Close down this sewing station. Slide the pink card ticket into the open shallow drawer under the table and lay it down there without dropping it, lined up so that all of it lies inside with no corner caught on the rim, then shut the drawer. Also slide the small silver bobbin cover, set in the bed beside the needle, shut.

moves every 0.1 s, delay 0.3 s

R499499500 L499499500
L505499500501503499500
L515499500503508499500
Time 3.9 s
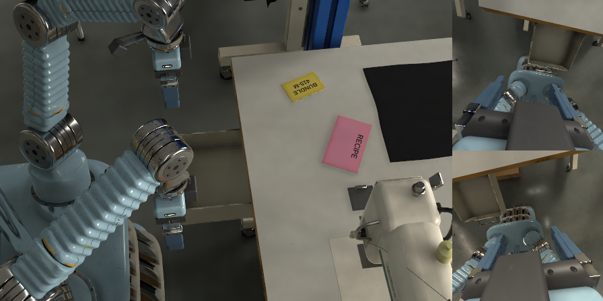C559 R476762374500600500511500401094e420745335 L471762448500600500511500401094e409744477

L530500499507516498500
L545502499510524496500
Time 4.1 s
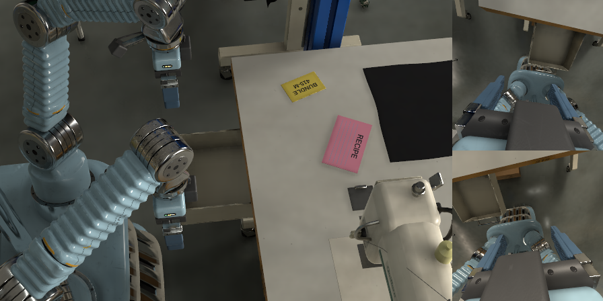C559 R476762374500600500511500401094e420745335 L472762448500600500511500401094e409744476

L556503497513530495500
L562503495514534494500
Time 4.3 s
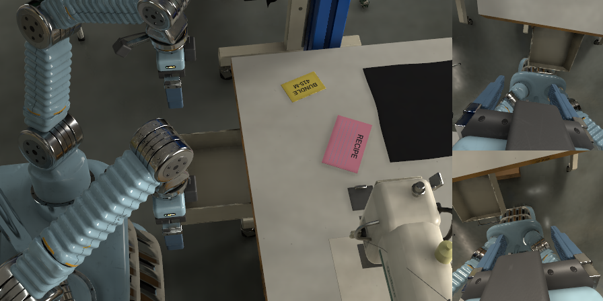C559 R476762374500600500511500401094e420745335 L477762448501600504501504400094e414745474

L564503492515535494500
L564502490515536493500
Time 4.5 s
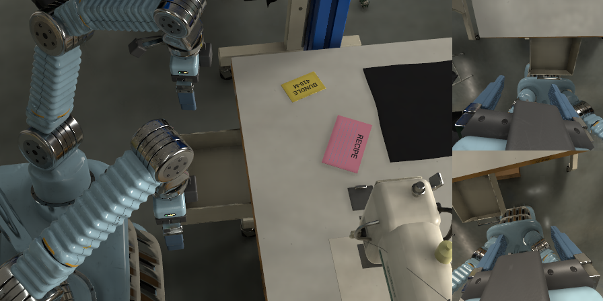C559 R476762374500600500511500401094e420745335 L488763448506599511482512402094e422746469

L562503488515535492500
L560503486513535490500
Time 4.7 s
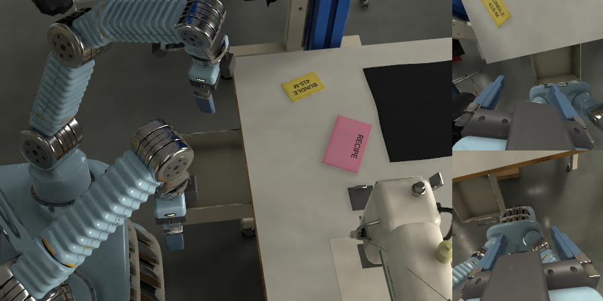C559 R476762374500600500511500401094e420745335 L500764446513597518460522411094e431749463

L559503486510536488500
L556502486507536485500
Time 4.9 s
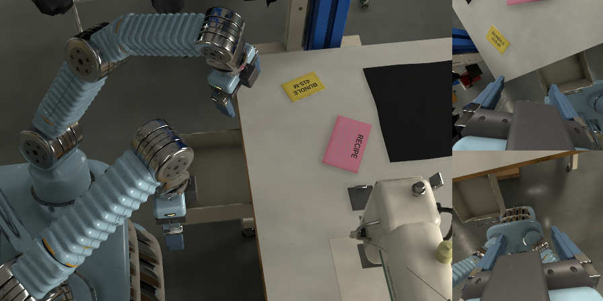C559 R476763374500600500511500401094e420745335 L512765444522595524442532425094e438753457

R499498501 L554502485506536484500
L551501484505536483500
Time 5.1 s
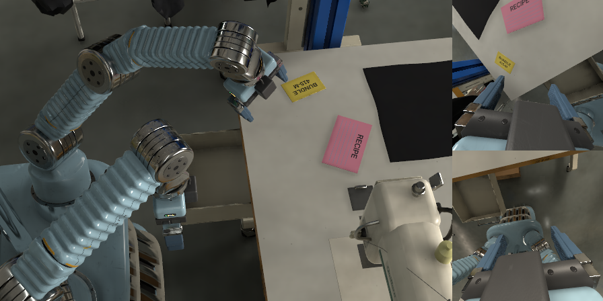C559 R476763374500600500511500401094e420745335 L524766441534591524429541443094e442755454

L546503484504536483500
L540503485504536483500
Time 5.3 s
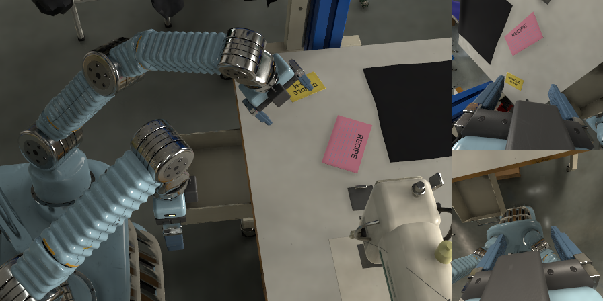C559 R476762374500600500511500401094e420745335 L535767439547586518422550463094e443756456

L536506486503532485500
L537509489501527487500
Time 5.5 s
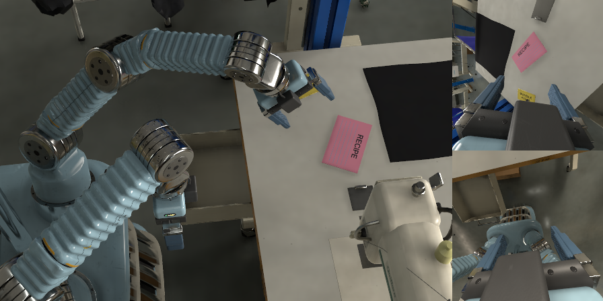C559 R476762374500600500511500401094e420745335 L544768435559580507421559484094e444756459

L537514492499521490500
L537517494498517492500
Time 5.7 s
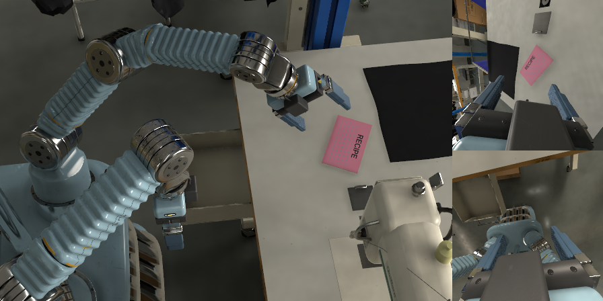C559 R476762374500600500511500401094e420745335 L552769433567574496426567503094e444757464

L531517495498514494500
L523514497498510495500
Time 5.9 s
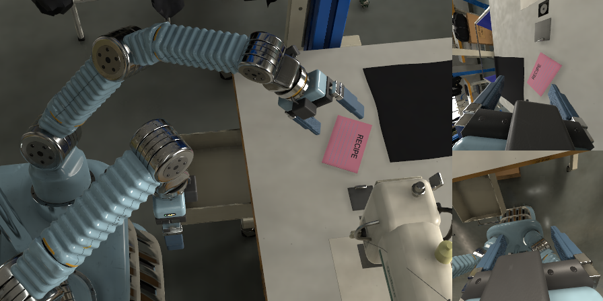C559 R476762374500600500511500401094e420745335 L559772431570570485432572514094e448760466

L512507499499506496500
hold
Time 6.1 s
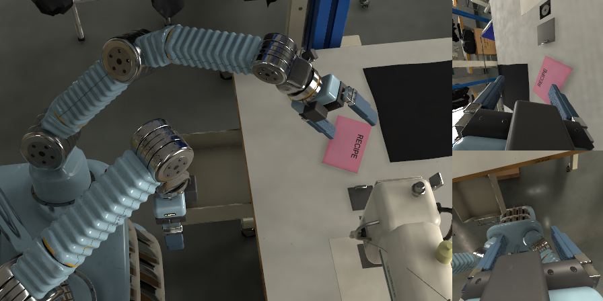C559 R476762374500600500511500401094e420745335 L566776430571567478436574520094e453764467

hold
hold
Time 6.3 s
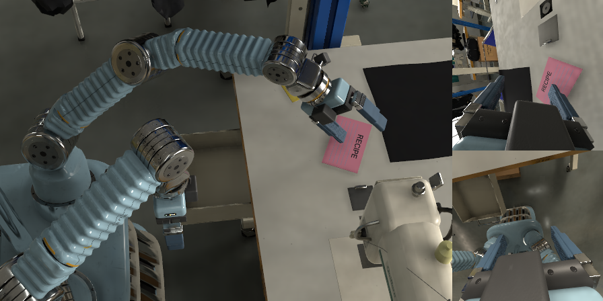C559 R476762374500600500511500401094e420745335 L569778430571565474439576522094e455766468

hold
hold
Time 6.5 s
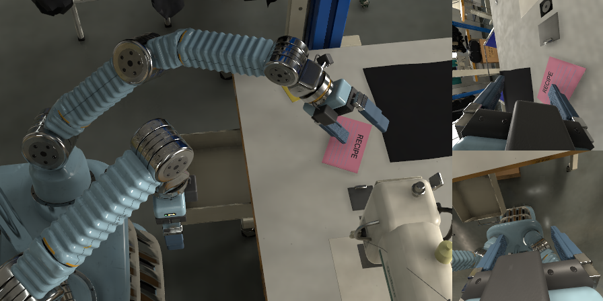C559 R476762374500600500511500401094e420745335 L569778430572564473440577523094e455766468

hold
hold
L498497499
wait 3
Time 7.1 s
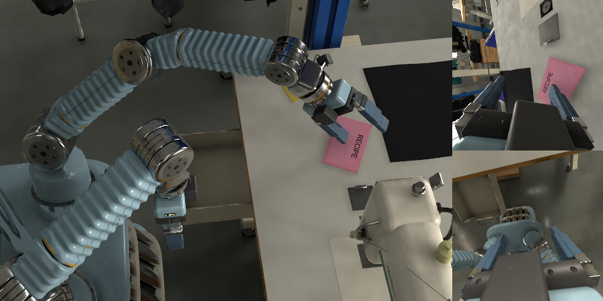C559 R476762374500600500511500401094e420745335 L569778430572564473440577523094e455766468

L500503501
L500507501
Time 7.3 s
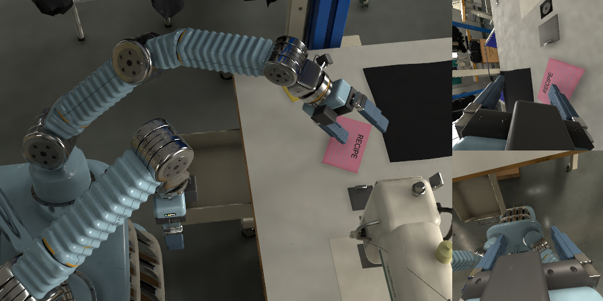C559 R476762374500600500511500401094e420745335 L569778429572564473440577523094e455766468

L501510501
L501510501500501500500
L501510501
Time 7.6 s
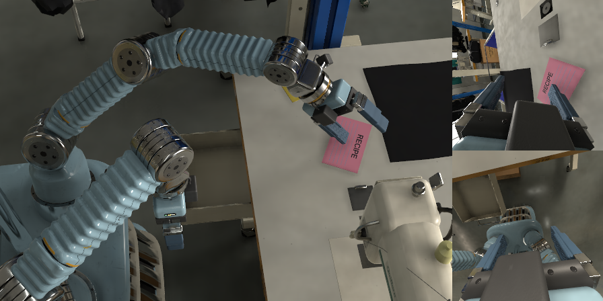C559 R476762374500600500511500401094e420745335 L569779430572564473440577523094e454766469

L499509501
L493505500
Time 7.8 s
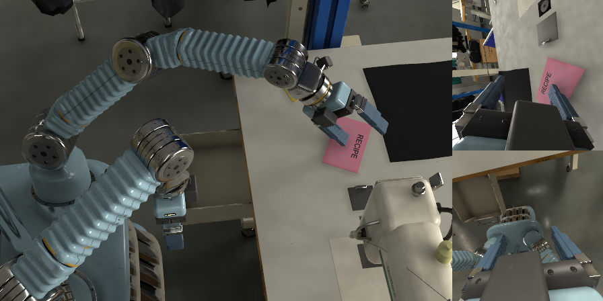C559 R476762374500600500511500401094e420745335 L569781430572564473440577523094e454766470

L487504499
L479504498
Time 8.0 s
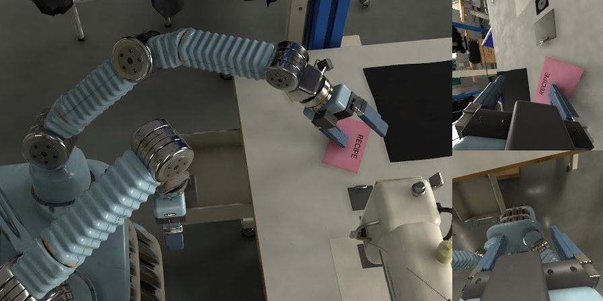C559 R476762374500600500511500401094e420745335 L570783430572564473440577523093e454766471

L473503498
L469504498
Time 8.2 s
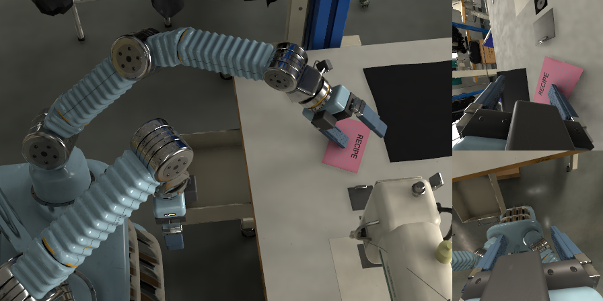C559 R476762374500600500511500401094e420745335 L568783430572564473441577523092e452764472

L469504498
L470504498
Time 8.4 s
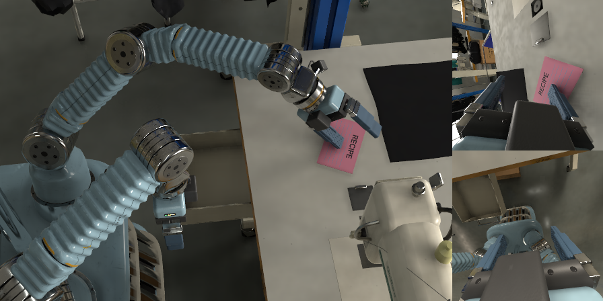C559 R476762374500600500511500401094e420745335 L564783429572563473441577523092e447761474

L469504498
L469504497
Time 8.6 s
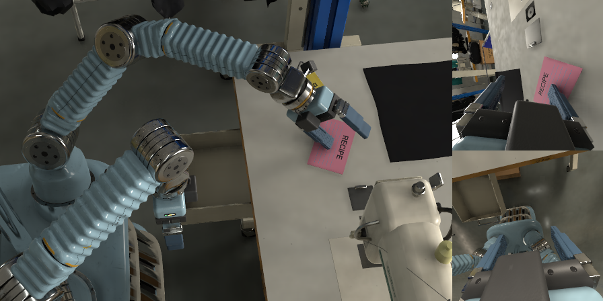C559 R476762374500600500511500401094e420745335 L559783429572564473441577523092e442758476

L469504497
L470505497
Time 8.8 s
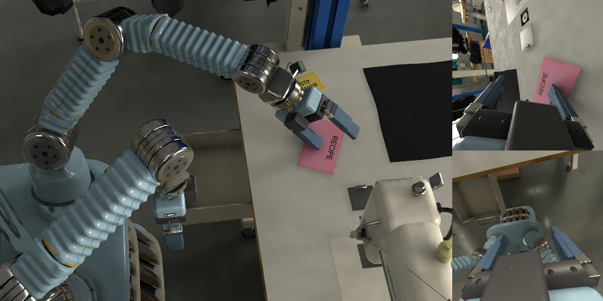C559 R476762374500600500511500401094e420745335 L553783429572563473441577523092e437755478

L469504498
L469504498
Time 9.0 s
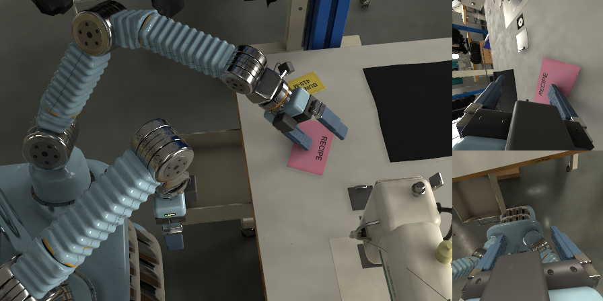C559 R476762374500600500511500401094e420745335 L547783428572563473441577523092e432752479

L470505498
L475504498
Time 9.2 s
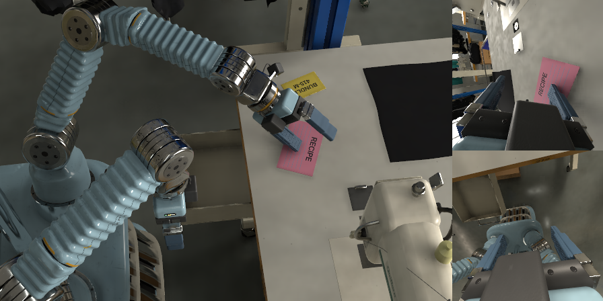C559 R476762374500600500511500401094e420745335 L542783428573563473441577523092e427750480

L482504498500500503500
L491499498502500507500
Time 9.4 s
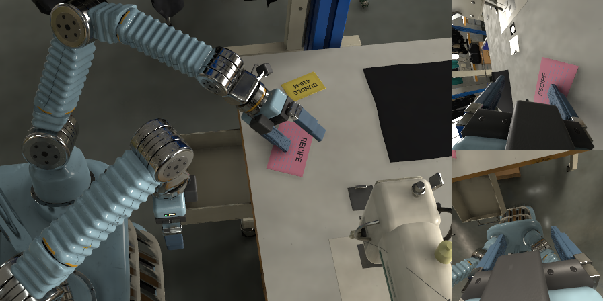C559 R476762374500600500511500401094e420745335 L536783427573563473441578523092e422749481

L497495498504500512500
L499495499505500515500
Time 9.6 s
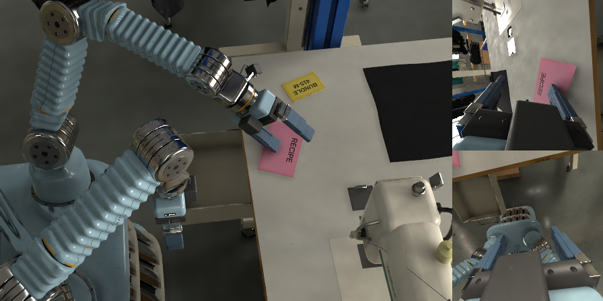C559 R476762374500600500511500401094e420745335 L532783427572563473441577523092e419748481

L497499501506500516500
L495504502506500517500
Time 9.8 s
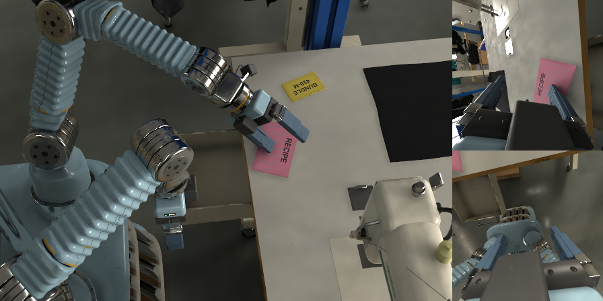C559 R476762374500600500511500401094e420745335 L531783427569568474437574524094e421748480

L494506503507500518500
L493507503507500518500
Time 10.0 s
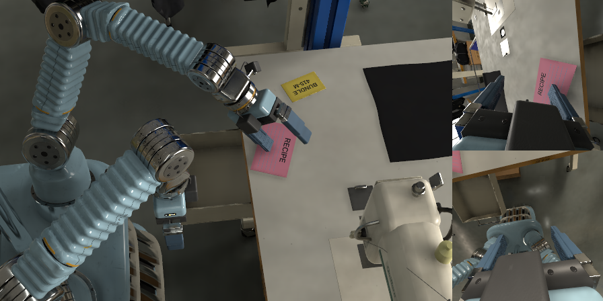C559 R476762374500600500511500401094e420745335 L531782427561575476429566527094e426750478

L493507504507500518500
L492508504507500518500
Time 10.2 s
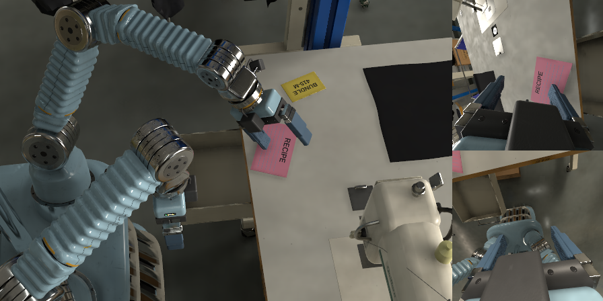C559 R476762374500600500511500401094e420745335 L530784427552583480422556529094e432751476

L492509504507500518500
L491509504507500518500
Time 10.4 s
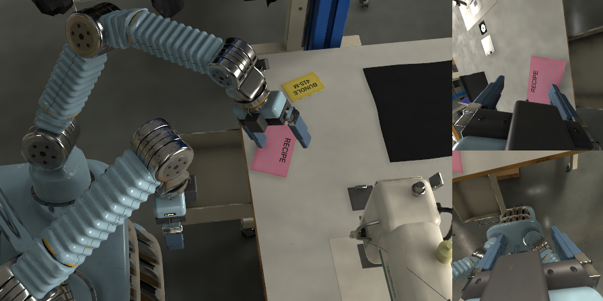C559 R476762374500600500511500401094e420745335 L528785428541590484416544532094e437754473

L492509504507499518500
L493510503506500515500
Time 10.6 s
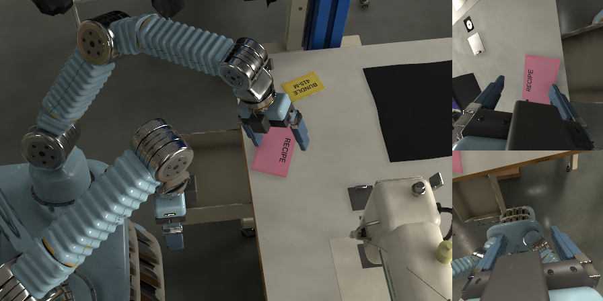C559 R476762374500600500511500401094e420745335 L527787429530595488412532534094e442756469

L495510502505500512500
L497511502504500509500
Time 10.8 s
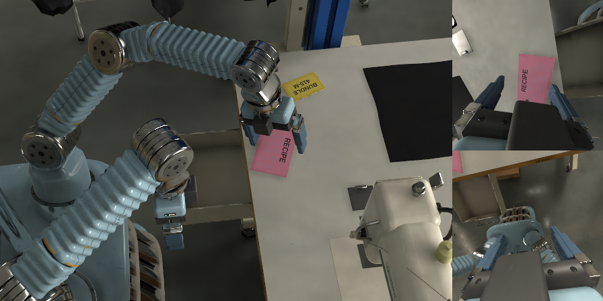C559 R476762374500600500511500401094e420745335 L525789429518598492408520535094e448760464

L498510501503500507500
L499506501502500504500
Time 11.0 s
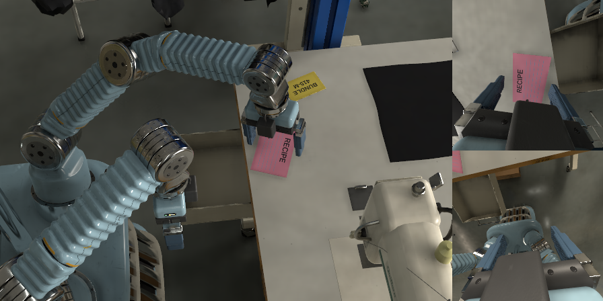C559 R476762374500600500511500401094e420745335 L524791430508600496407509535094e452763461

hold
hold
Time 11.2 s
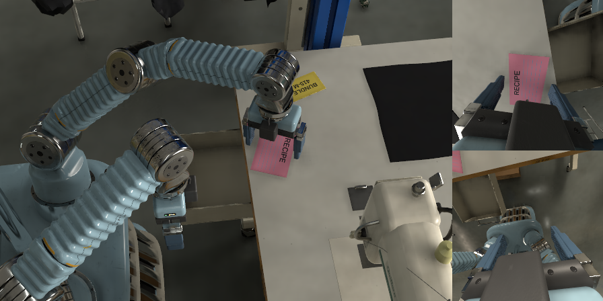C559 R476762374500600500511500401094e420745335 L524793430502600498406503535094e454765459

L499499500
hold
